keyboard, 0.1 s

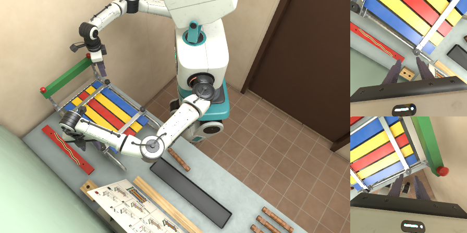R -347 1024 809, 0 100 0, -27 0 96, 37. L -355 1063 412, 0 100 1, 100 0 7, 54. Base. Camera 1255, 1 88 47, 100 -2 0

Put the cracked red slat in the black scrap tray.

R> d1 r22 w1 L> a14 f1 s9 q10
